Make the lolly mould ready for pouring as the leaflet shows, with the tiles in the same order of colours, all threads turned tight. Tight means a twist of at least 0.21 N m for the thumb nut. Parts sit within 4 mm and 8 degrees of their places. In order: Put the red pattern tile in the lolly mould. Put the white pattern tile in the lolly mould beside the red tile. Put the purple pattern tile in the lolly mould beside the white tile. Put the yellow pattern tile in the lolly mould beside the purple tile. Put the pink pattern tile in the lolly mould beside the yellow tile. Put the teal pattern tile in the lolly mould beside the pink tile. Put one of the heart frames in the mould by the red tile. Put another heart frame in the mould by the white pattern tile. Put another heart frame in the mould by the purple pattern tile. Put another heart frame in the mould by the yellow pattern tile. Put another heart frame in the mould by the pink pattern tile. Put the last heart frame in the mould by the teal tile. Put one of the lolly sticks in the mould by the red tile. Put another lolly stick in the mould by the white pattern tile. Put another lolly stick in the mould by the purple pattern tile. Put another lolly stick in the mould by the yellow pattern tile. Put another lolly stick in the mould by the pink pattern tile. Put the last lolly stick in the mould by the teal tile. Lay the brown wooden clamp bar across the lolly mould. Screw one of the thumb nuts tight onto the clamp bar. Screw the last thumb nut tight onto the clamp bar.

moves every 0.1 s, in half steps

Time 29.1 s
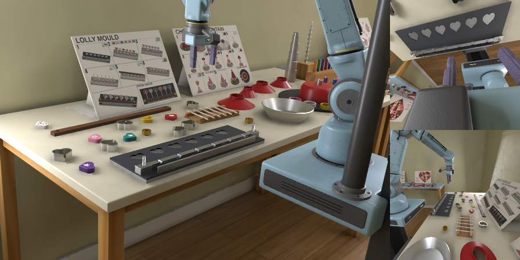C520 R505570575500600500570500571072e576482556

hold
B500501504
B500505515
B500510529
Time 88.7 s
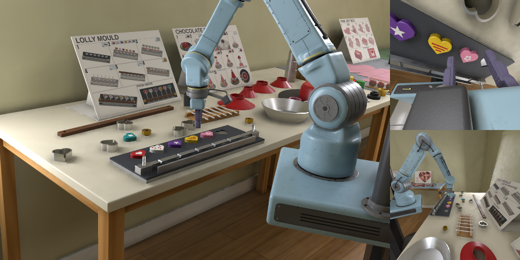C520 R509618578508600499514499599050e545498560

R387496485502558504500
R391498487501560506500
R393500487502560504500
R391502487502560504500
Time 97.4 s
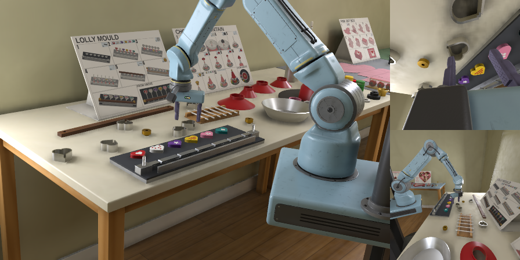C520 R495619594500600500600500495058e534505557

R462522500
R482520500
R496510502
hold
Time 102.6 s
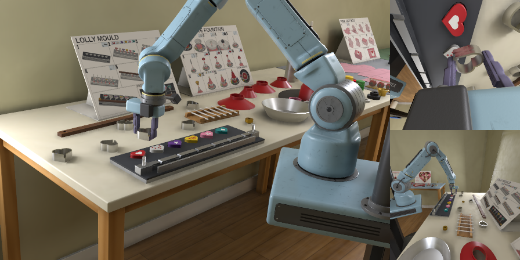C520 R478616543500600500407500538046e532505554

R484518446500436500500
R490520465500464500500
R494518479500484500500
R499510492
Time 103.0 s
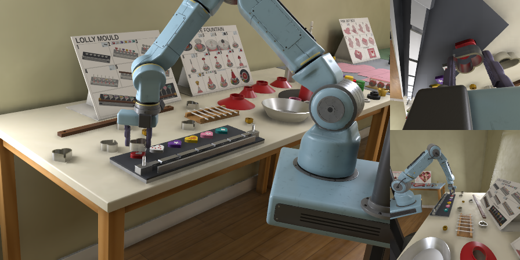C520 R476620535500600500400500507046e527508552

R500504498
hold
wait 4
R500502500
R500508502500498500500
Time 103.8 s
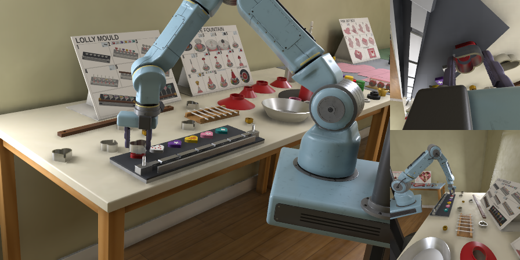C520 R476621534500600500400500506046e527509552

R500510502
R500508500
R500506500
R500508500
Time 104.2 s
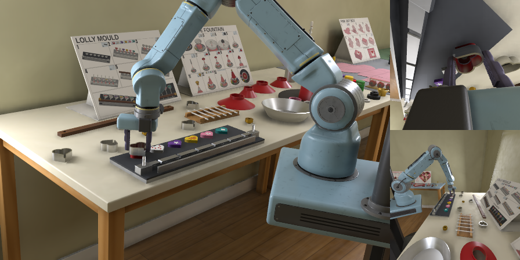C520 R476623534500600500400500505046e526510552

R500508500
R500508500
R500508500
R500508500
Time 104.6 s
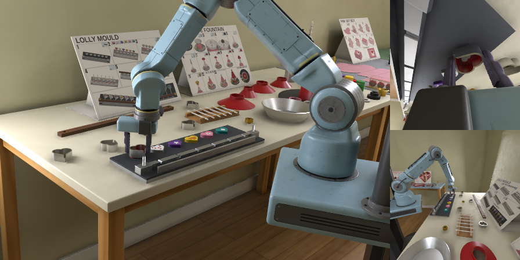C520 R476625535500600500400500505046e525511552

R500506500
hold
hold
R500502500500500500510
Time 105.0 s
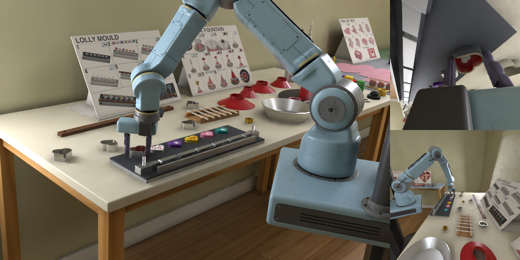C520 R476626535500600500400500505046e524511552

R500502500500500500508
hold
hold
hold
hold
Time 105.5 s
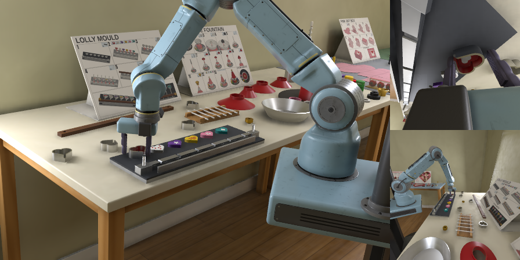C520 R476626535500600500400500505054e524511552

R502494498
R504488498
R504472500
R496462500
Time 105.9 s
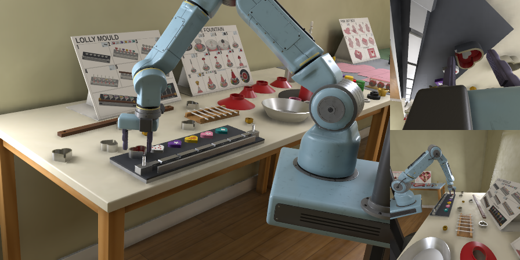C520 R476621534500600500400500505054e526509552

R468464496500504500500
R434474492500508500504
R410486491498512500500
R399492488498516500500
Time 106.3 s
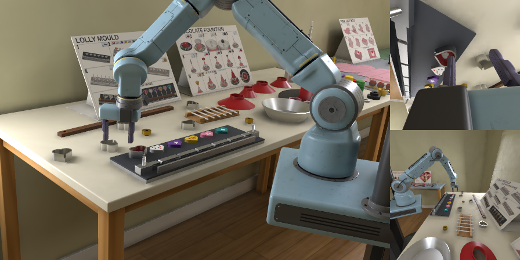C520 R464616533500600500401500511058e523512550

R394498490500518500500
R395502488500518500500
R395506488500516500500
R399510488500516500500
